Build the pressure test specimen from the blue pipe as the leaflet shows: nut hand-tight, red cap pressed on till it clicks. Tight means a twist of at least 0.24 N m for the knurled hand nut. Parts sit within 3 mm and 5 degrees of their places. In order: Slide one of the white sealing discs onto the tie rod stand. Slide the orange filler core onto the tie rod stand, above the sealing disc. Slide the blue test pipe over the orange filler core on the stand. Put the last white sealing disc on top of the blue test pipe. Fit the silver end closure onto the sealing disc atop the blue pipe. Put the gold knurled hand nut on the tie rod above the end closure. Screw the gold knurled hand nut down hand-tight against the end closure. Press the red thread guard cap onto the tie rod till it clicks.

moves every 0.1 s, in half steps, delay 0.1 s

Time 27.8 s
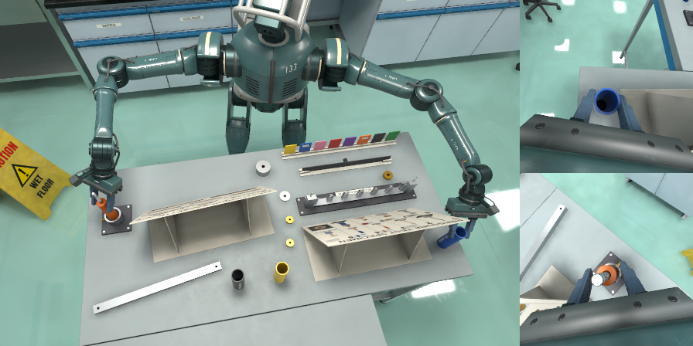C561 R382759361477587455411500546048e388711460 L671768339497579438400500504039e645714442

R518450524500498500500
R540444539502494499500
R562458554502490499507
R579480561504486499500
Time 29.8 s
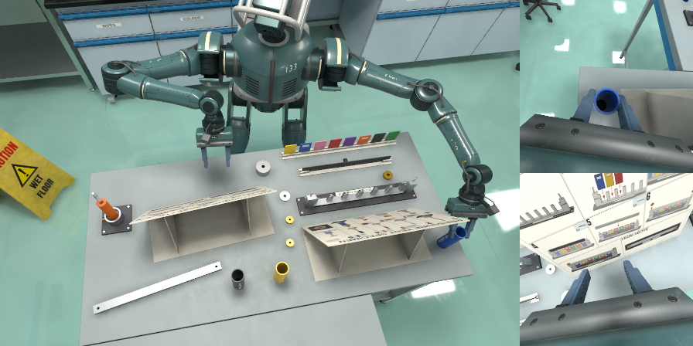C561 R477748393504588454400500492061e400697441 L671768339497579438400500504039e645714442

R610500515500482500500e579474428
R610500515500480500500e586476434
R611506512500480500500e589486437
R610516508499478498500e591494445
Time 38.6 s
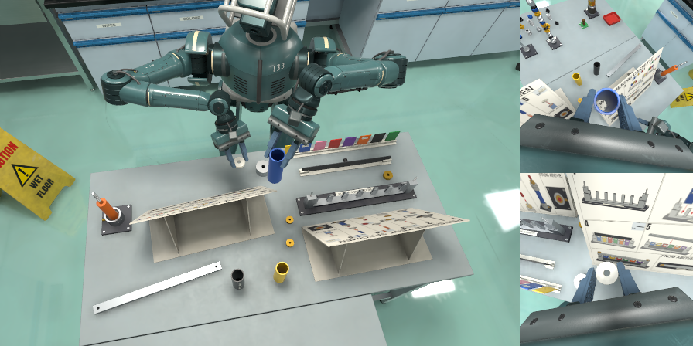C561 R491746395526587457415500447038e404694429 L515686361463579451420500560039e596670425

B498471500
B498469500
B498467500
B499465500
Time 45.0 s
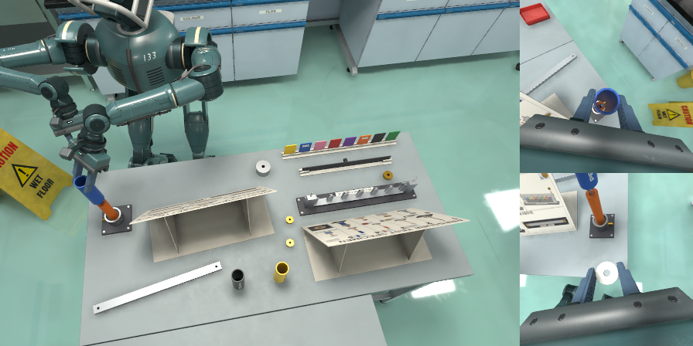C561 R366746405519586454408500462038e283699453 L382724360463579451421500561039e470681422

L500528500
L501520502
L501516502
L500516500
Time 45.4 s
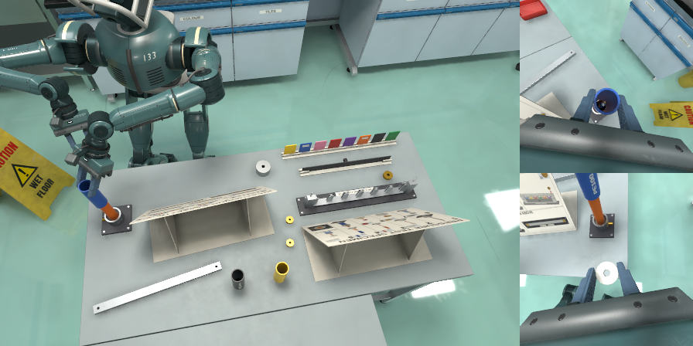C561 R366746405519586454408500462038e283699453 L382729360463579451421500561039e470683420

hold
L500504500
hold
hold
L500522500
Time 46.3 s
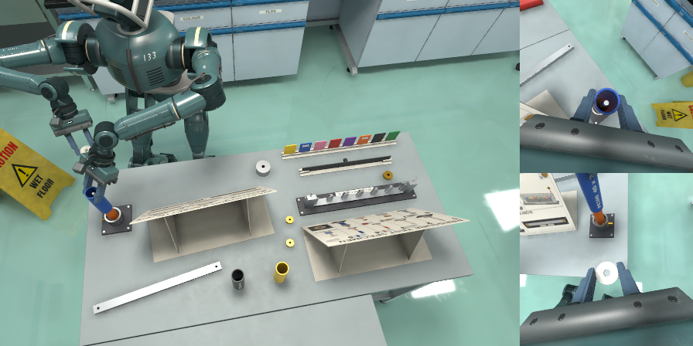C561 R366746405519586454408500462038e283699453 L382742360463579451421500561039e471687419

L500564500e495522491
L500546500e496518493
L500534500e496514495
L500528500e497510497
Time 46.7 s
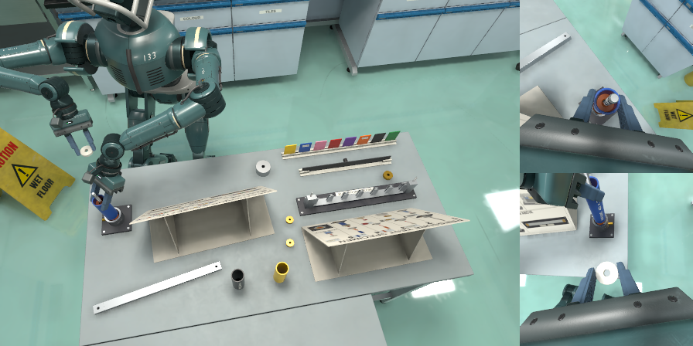C561 R366747405519586454408500462038e283699453 L382755360463579451421500561039e470693417

L500526500
hold
L500506500
hold
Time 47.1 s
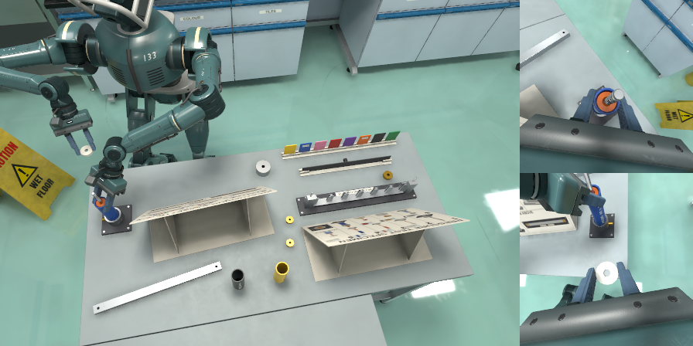C561 R366746405519586454408500462038e283699453 L382758360462578451421500561039e470694416

hold
L500508500502500499519
hold
hold
hold
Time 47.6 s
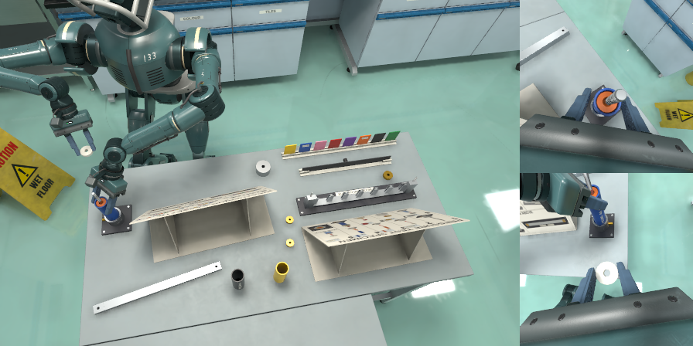C561 R366747405519586454408500462038e283699453 L382759360463579451421500561058e469695416

L503486503
L508466510
R503496491 L526454521502496499503
R510488473 L550454532504490501500
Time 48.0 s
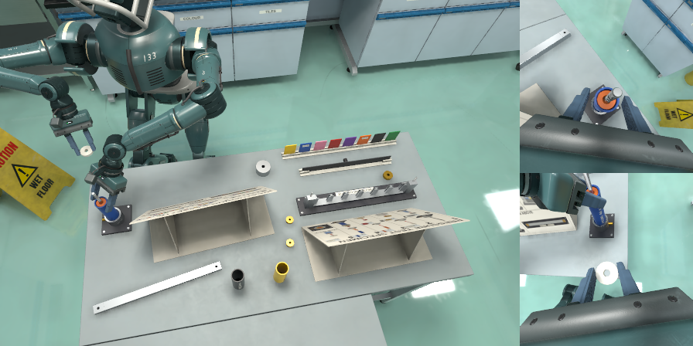C561 R366746405519586454408500462038e283699453 L384755362463579451421500561058e471693416

R522480451 L578472538509484501505
R532472431 L595500538513480500500e575480530
R536466417 L603520538515478499505e575492530
R536462410500500500500 L605526537515476499500e576498534
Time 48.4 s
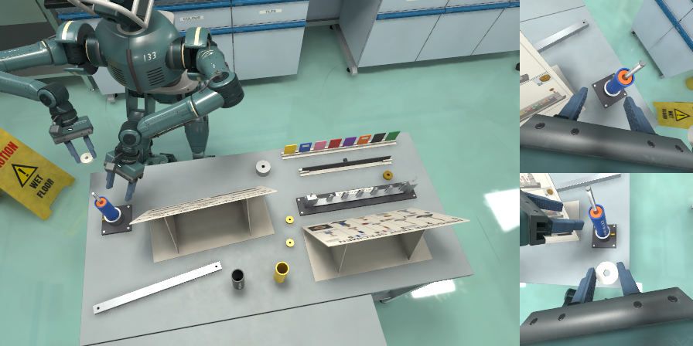C561 R370742393519587454408500462038e288697447 L400751370468582452414496551070e483688422

R537462412 L605526537515476499505e575504536
R534464417 L603526540515476499500e574506541
R528470432 L603526538515476499500e571510544
R521478449 L603526538514476498500e570514547
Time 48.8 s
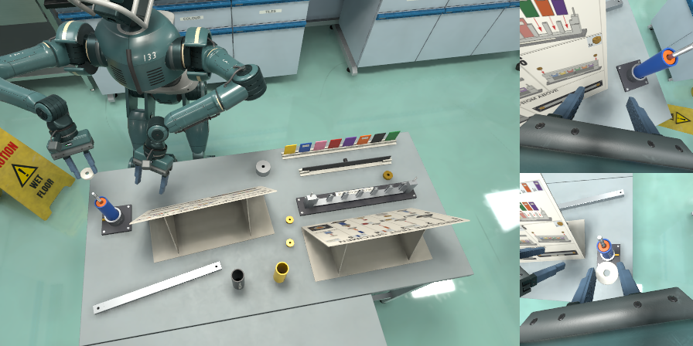C561 R378734375519587454408500461038e300693437 L422756378476587456406491534076e500688430

R513488468 L603524538512474498500e567518552
L603524538512474498500e567520556
R501498497 L603526538512474498500e566528560
L603524538512474498500e565540565
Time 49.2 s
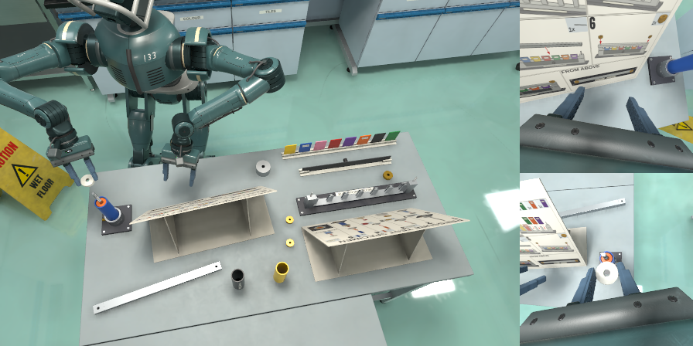C561 R380732370519587454408500461038e305692434 L444761386484590460402490516076e515692441

L605524539511474496500e565554569
L605524539510474497500e558554576
L605524537510474497500e551556578
L603524538509474495500
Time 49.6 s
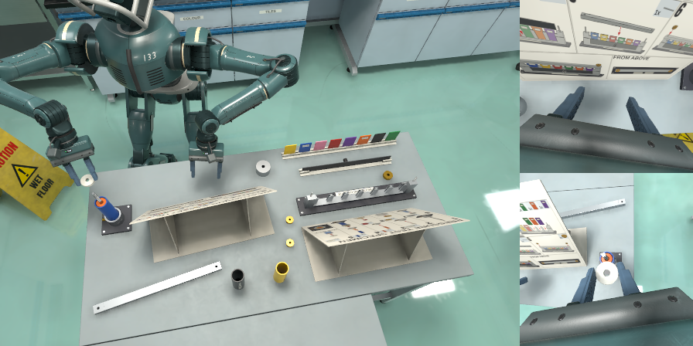C561 R380732370519587454408500461038e305692434 L466767394493593465401491496076e528702455

L605524537509474495500
L603524540507474496500
L605524539507474496500
L603524540507472496500
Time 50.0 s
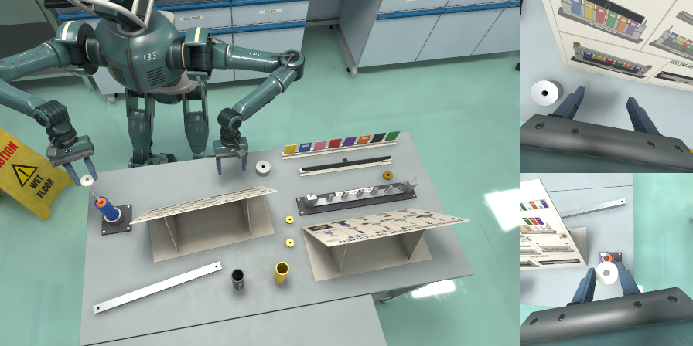C561 R380732370519587454408500462038e305692434 L488771402501595470403494477076e536713473

L600522537506474494500
L595520534506476494500
L583518530505478496500
L561514524503484497500
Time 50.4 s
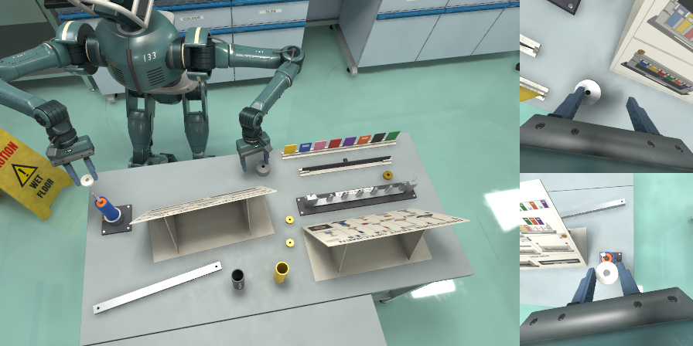C561 R380732370519587454408500462038e305692434 L508776410509596475409498459076e538722489

L536508513501490497500
L516504505
hold
hold
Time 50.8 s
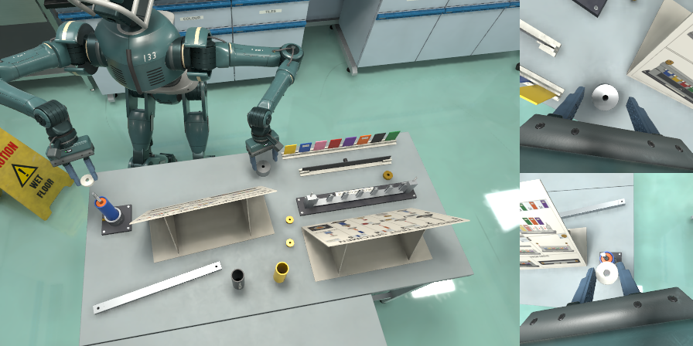C561 R380732370519587454408500462038e305692434 L515778413512597477411500454076e537725495

hold
hold
hold
L498500501
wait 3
R509502482
R516506465
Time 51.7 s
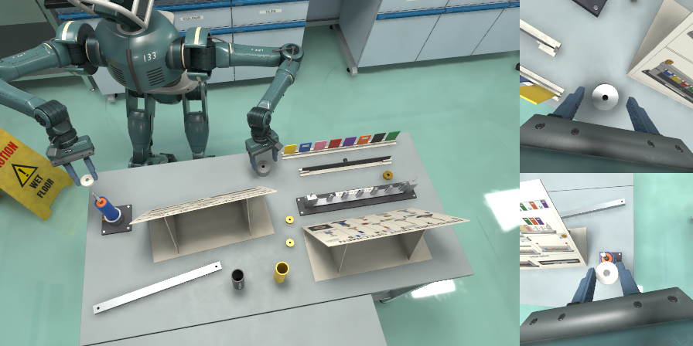C561 R380732370519587454408500462038e305692434 L515778413512597477411500454076e537725495

R520508458 L499500498
R517508463
R510508480
R504512494
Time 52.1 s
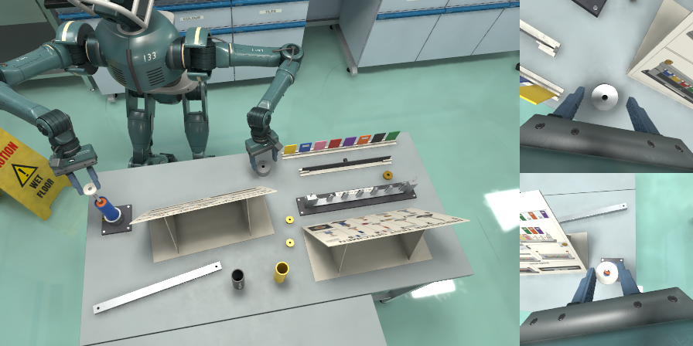C561 R384733362519587454408500462038e311693430 L515778413512597477411500454076e537725495

R500514500
R498516501
R498516501
R500514500
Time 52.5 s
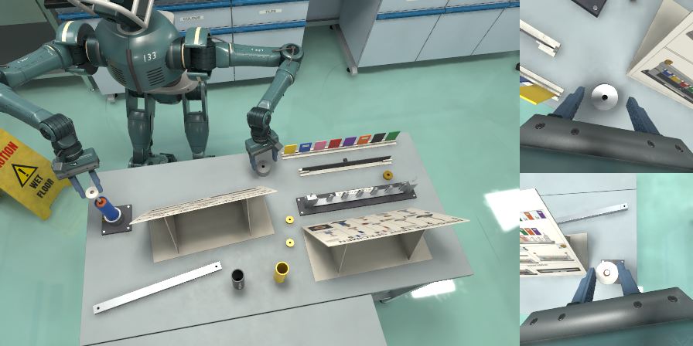C561 R384736361519587454408500462038e311694429 L515778413512597477411500454076e537725495

hold
R500502500
hold
hold
R500520500
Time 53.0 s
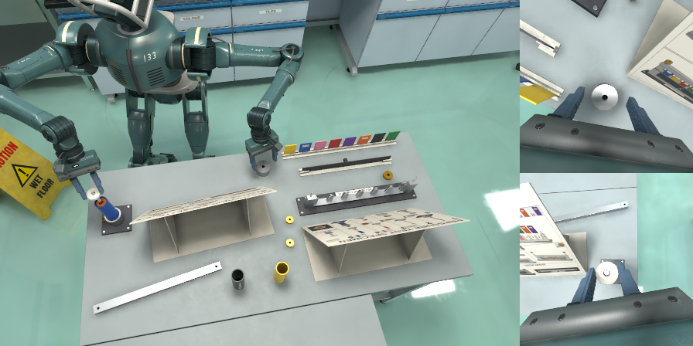C561 R384738361519587454408500462038e311695429 L515778413512597477411500454076e537725495

R500542500
R500554500
R500550500
R500540500
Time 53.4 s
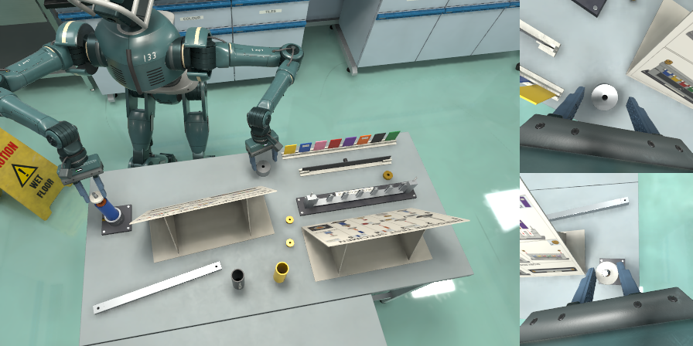C561 R384745361519587454408500462038e310698428 L515778413512597477411500454076e537725495

R500530500e499506498
R500516500 Le499504498
hold
hold
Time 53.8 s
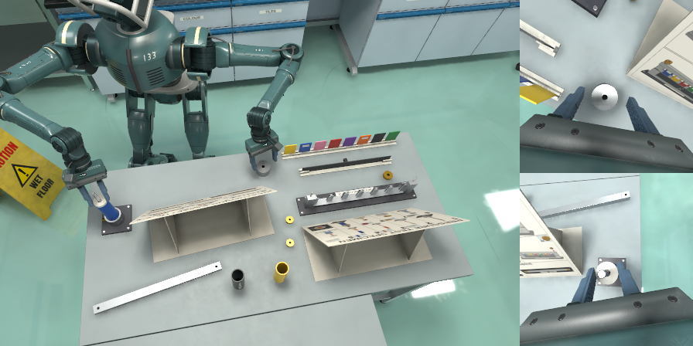C561 R384751361519586453408500462038e310700428 L515777413512597477411500454076e537725495

hold
R500506500503500501519
hold
hold
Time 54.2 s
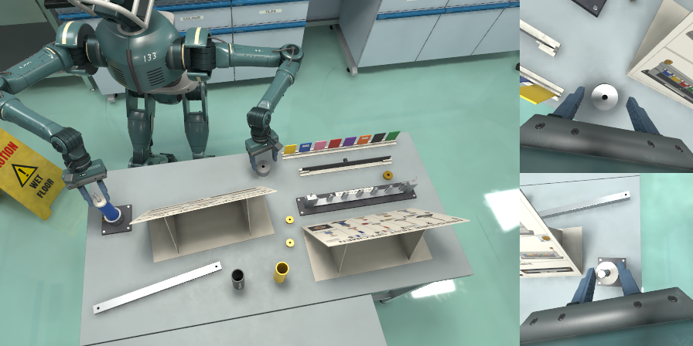C561 R384751361519587454408500462043e310701428 L515778413512597477411500454076e537726495

hold
R499496503 L500504500
R496476508 L499518503
R495456516499496503500 L496534506
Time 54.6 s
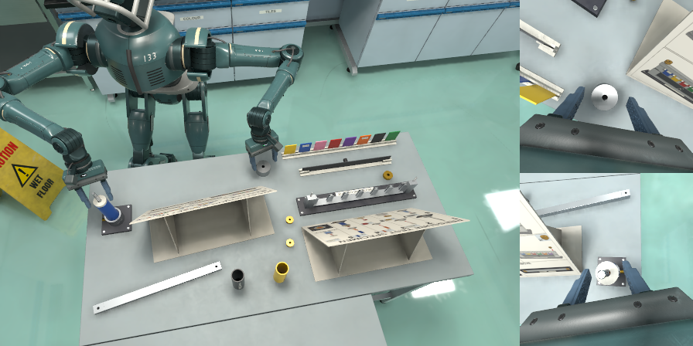C561 R384752361519587454408500462057e310701428 L515778413512597477411500454076e537726495

R495454537500474513500 L496540506
R496470558502452525500 L499538503
R498496570501432535500 L500534500
R502518577503418541500e492490507 L500530500502500499460
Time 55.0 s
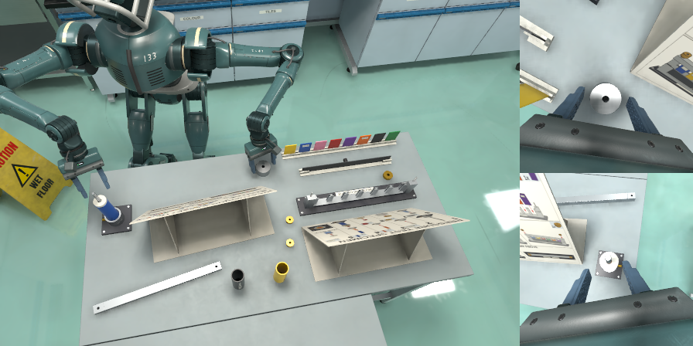C561 R383744369519589458416492446057e308696431 L514785413512597477411500454076e537725495

R503530579503410541500e495494504 L500520500502500499460
R503532579504410539500e497494503 L500506500500500500460
R501532580505408536500 L498500501500500500460
R503530579507406535500 L500500500500500500460
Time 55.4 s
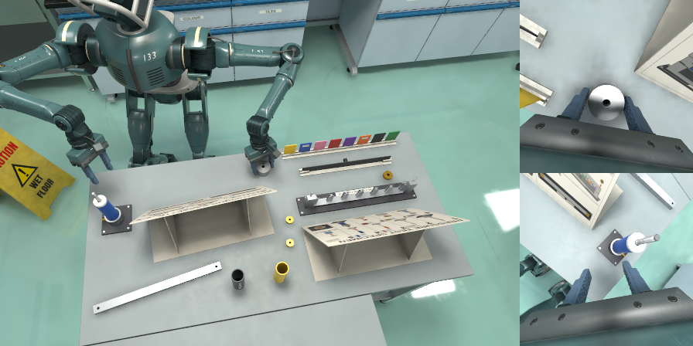C561 R383748385515594470467476409057e306695432 L514790414512597478411501454056e537724494

R503530579508406531500 L500500500500500500490
R503530579511406526500 L500500500500500500490
R501530582512404523500 L500500500500500500490
R503530579513404521500e510506492
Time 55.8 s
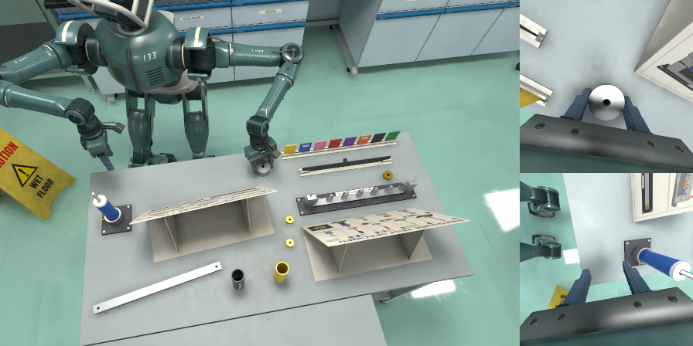C561 R384755402510598483537481409057e306696431 L514790414512597478411501454056e537724493

R504528577513406519500
R501526569511414515500
R501520554510432511500
R500514538509452508500
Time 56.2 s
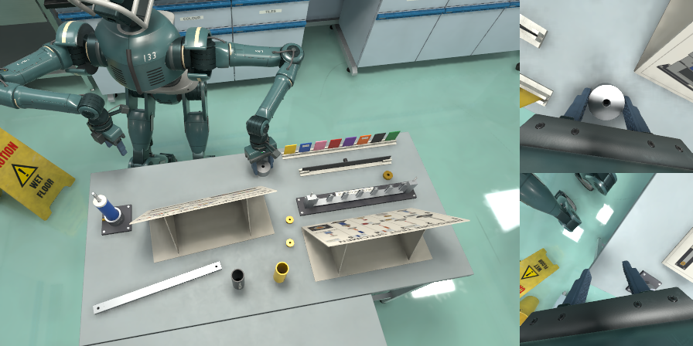C561 R385760418503600496587495452057e308698429 L514790414512597478411501454056e537724494

R500506519506474504500
R500502506
hold
hold
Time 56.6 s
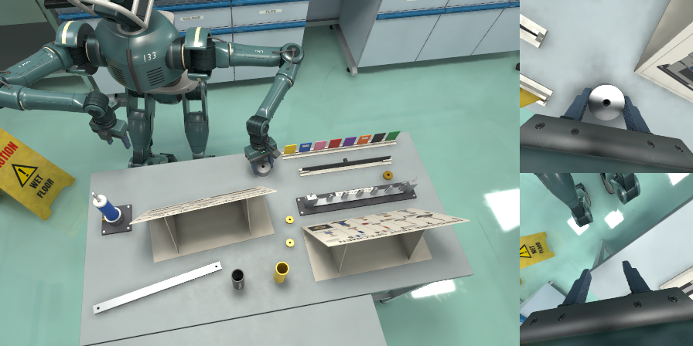C561 R385762423500600500596500473057e310700428 L514790414512597478411501454056e537724494

L496478499
L488456496500502500500
L461440483498510501500
L431440476498516501500
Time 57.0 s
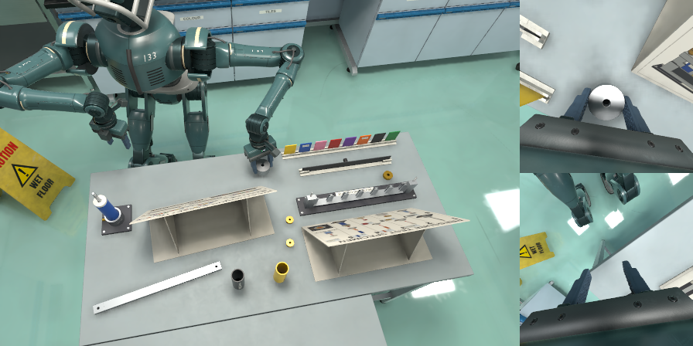C561 R385762423500600500596500473057e310700428 L513786413512597478411500454056e537724493

L412446470500520500500
L405454466500524500500
L402458465500524500500
L400458465500524500500
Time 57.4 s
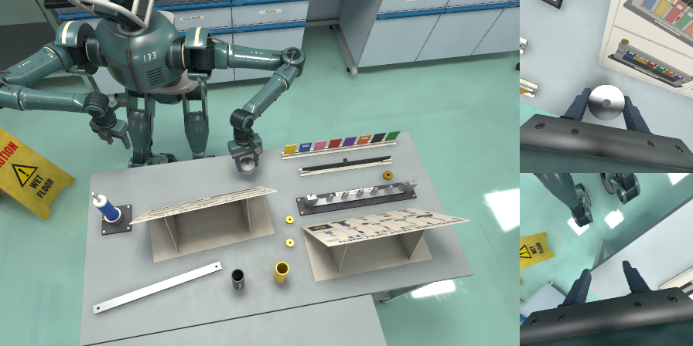C561 R385762423500600500596500473057e310700428 L497775407509597476406500467056e537718480

L400458465500524500500e471450406
L403458467500524500500e464448411
L403458467498524501500e458448417
L403458467499524503500
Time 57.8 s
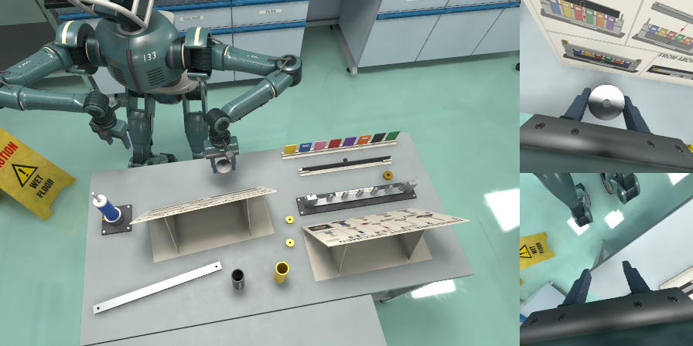C561 R385762423500600500596500473057e310700428 L476767400505597475401501484056e532708461

L403458467501522502500
L403456467500522500500
L403458467498524501500
L403458467498524501500
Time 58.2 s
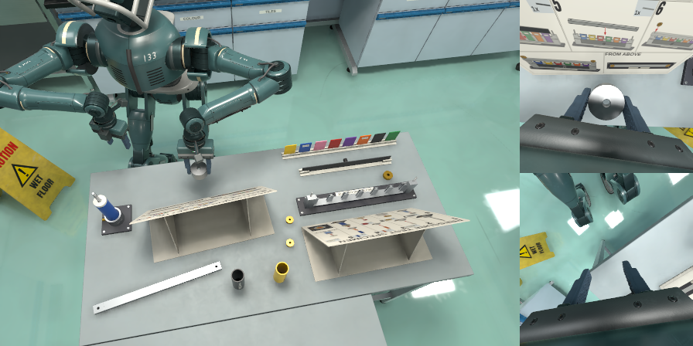C561 R385762423500600500596500473057e310700428 L455758393500597475400500500056e520699444

L403458467500524500500e428466441
L405458468500524500500e426468448
L403456467498524501500e424472453
L403458467498524501500e421480457
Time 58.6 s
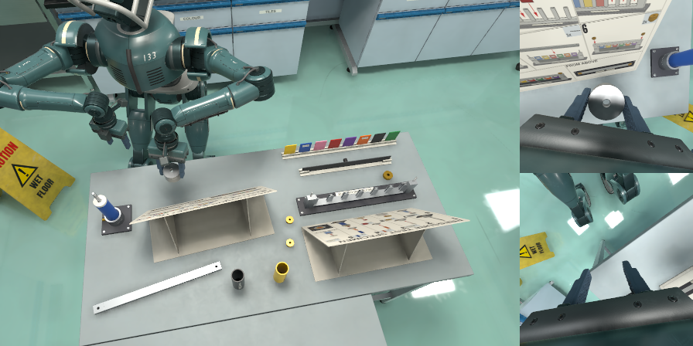C561 R385762423500600500596500473057e310700428 L435750386496597475402500518056e505692432

L403458467500524500500e417484460
L403458467501522502500e415486465
L403458467499522503500e412486470
L405458468498522501500e410488477
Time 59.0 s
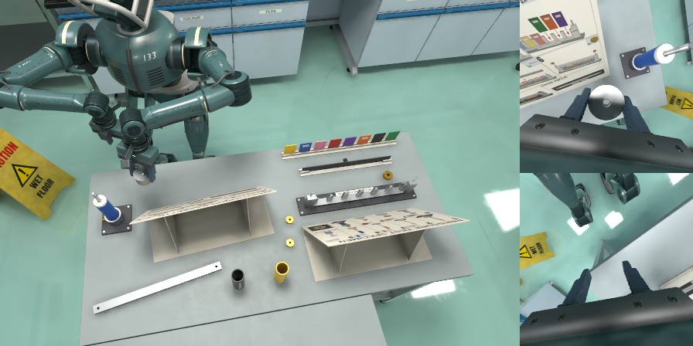C561 R385762423500600500596500473057e310700428 L414741378491597477406500534056e487688423

L410458470498522501500
L415462473498522501500
L434470477498516501500
L455480483500510500500
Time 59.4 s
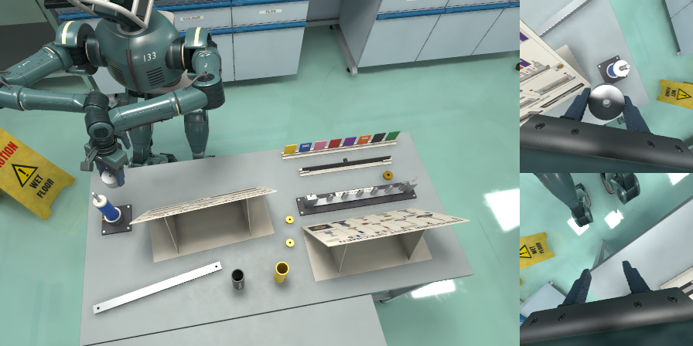C561 R385762423500600500596500473057e310700428 L395734372487597478413500549056e469687419

L478488490500506500500
hold
hold
hold
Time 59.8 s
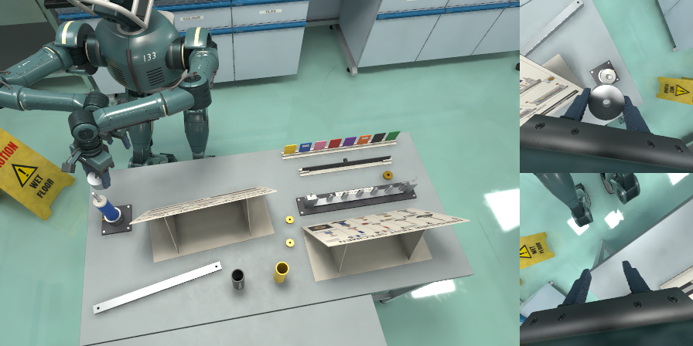C561 R385762423500600500596500473057e310700428 L389731370486597479416500554056e462687418

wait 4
L501496502
hold
hold
hold
L491500484
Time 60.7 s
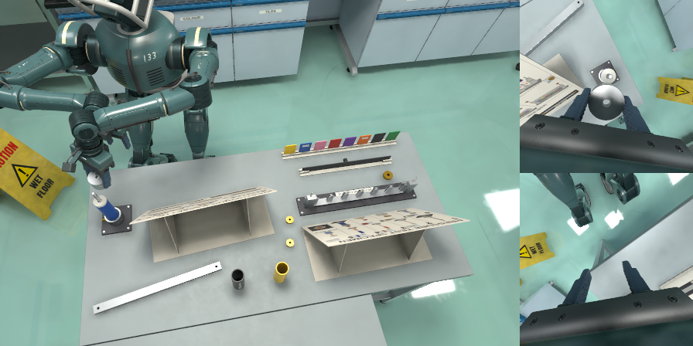C561 R385762423500600500596500473057e310700428 L389731370486597479416500554056e462687418

L479504469
L472516461
L474524464498500501500
L484528478
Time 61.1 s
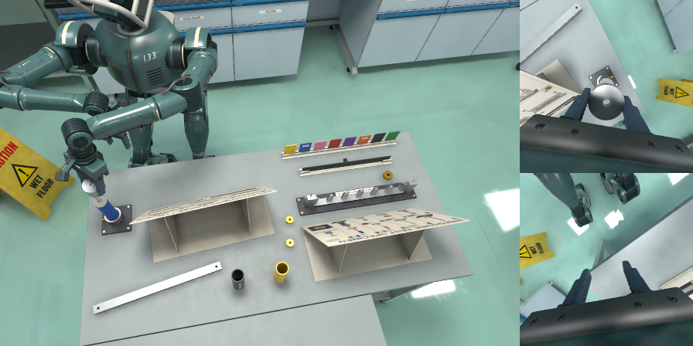C561 R385762423500600500596500473057e310700428 L385733364487597479416500554056e455689417

L493526492
L499522498
L501518502
L503516501
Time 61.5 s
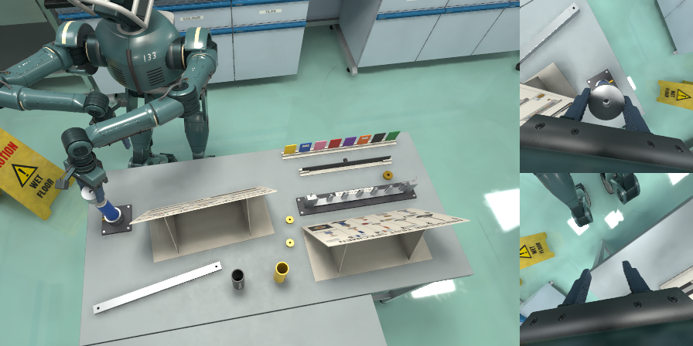C561 R385762423500600500596500473057e310700428 L384739362486597478416500554056e453693416

L500512500
L500506500
hold
hold
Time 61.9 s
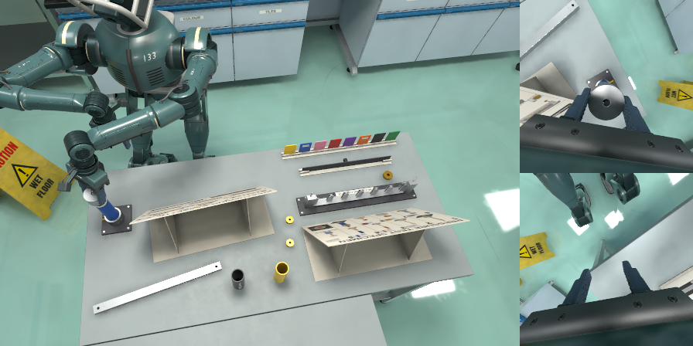C561 R385762423500600500596500473057e310700428 L384742362486597478416500554056e453694416

L501516502
L500534500
L500544500
L500536500
L501530502
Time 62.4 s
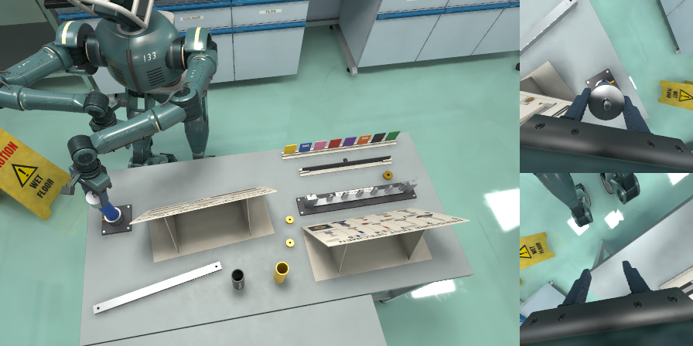C561 R385762423500600500596500473057e310700428 L383748362486597478416500554056e454697415

L500522500
L500512500
hold
hold
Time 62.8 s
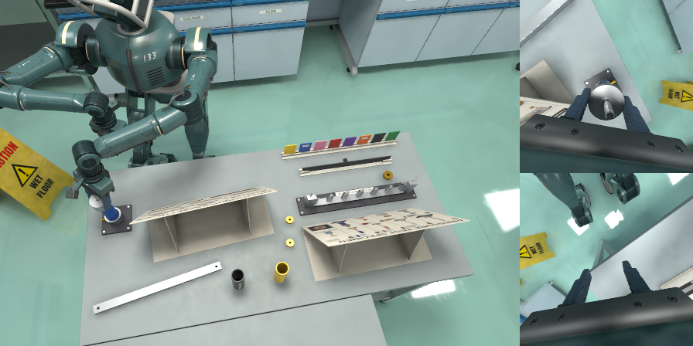C561 R385762423500600500596500473057e310700428 L384753362486597478416500554056e455699414

L500502500500500500517
hold
hold
hold
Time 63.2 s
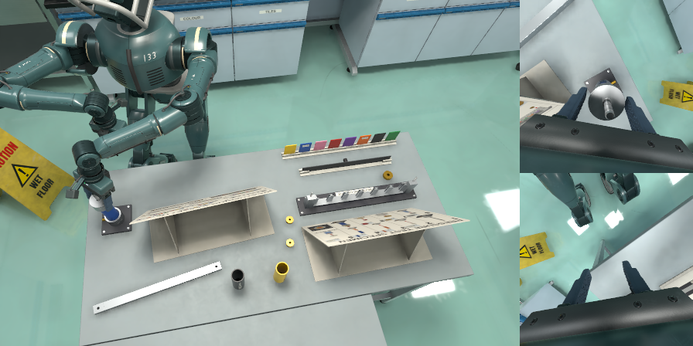C561 R385762423500600500596500473057e310700428 L384753362486597478416500554072e454699414

L500498500
L500480500
L500454500
L501426502
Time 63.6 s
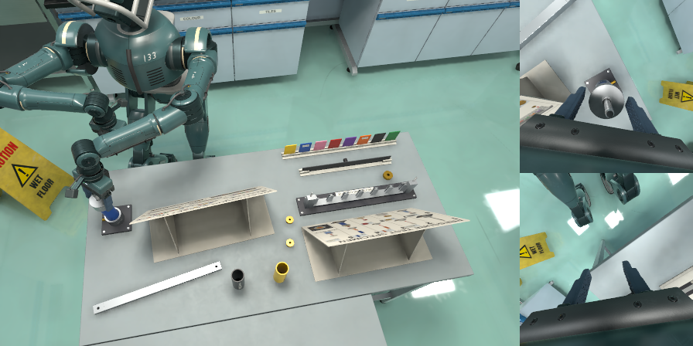C561 R385762423500600500596500473057e310700428 L384750362486597478415500553073e454698414

L506414504
L530428515497496503500
L559454531491494505500
L581476541489492506500
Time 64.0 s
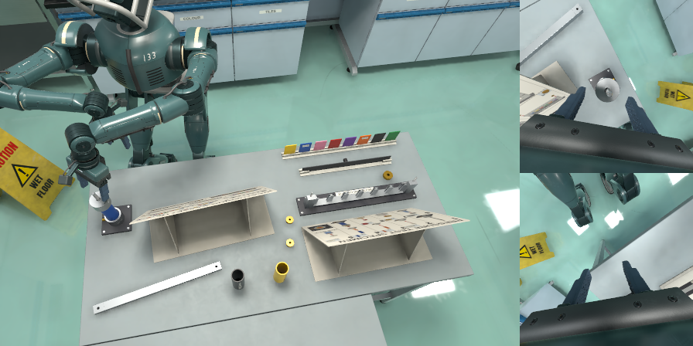C561 R384762423500600500596500473057e310700428 L388735364485596476415500552073e456691417

R504500501 L586488545489492506500e618476527
R523500499 L591496548489492506500e619482535
R546500498 L592498550487492506500e615490542
R570502496 L593498547488490508500
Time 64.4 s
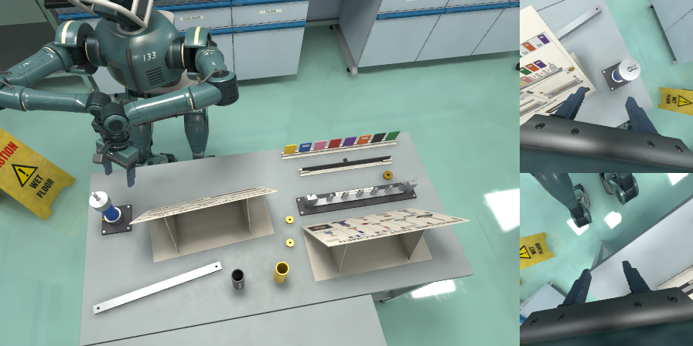C561 R388762423500600500596500473057e312699427 L406733374483593466412501547073e481686422

R583502496 L591496546489490506500
R572500495 L586496545491492505500
R552500498499502498500 L579498542491494505500
R527500500 L561498533493494504500
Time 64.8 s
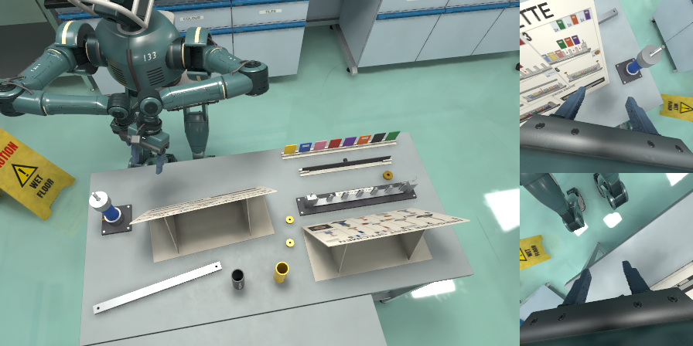C561 R403762422499600500596501472057e327699422 L425732383481588457409500541073e503687432

R508500499 L541498522494496502500
L520500510
hold
L500500500
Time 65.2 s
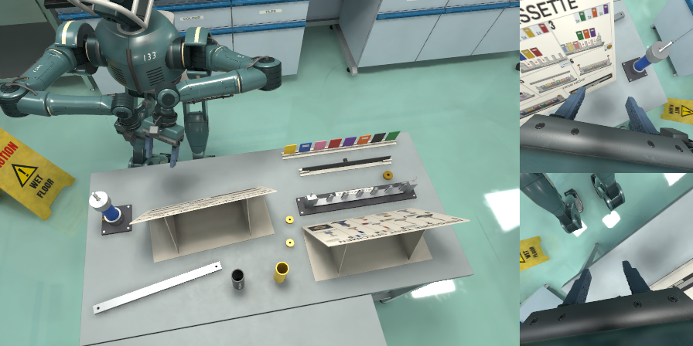C561 R405763422500600500596500472057e330699421 L432732387480586454408500539073e513690440

hold
hold
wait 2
B500502501
B501504502
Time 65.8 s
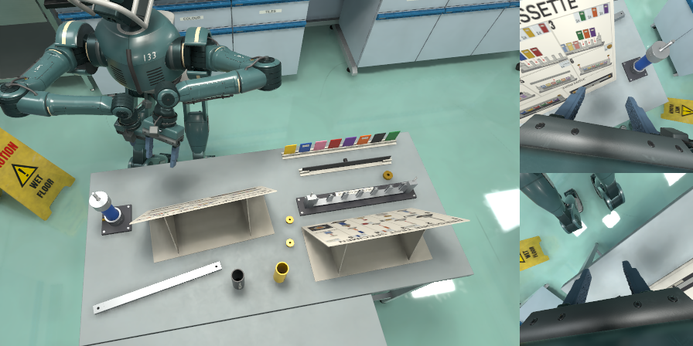C561 R405763422500600500596500472057e330699421 L432732387480587454408500539073e513690440

B501507502
B502509503
B502511504
B502513505
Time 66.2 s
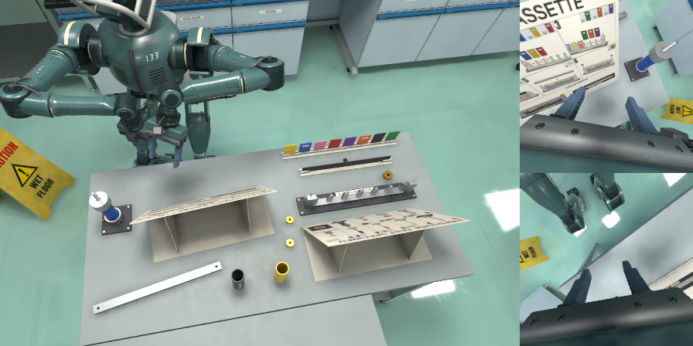C561 R408763421500600500596500472057e333699420 L435731387481587454408500539073e516690440

B503516505
B503518506
B504520507
B504521508
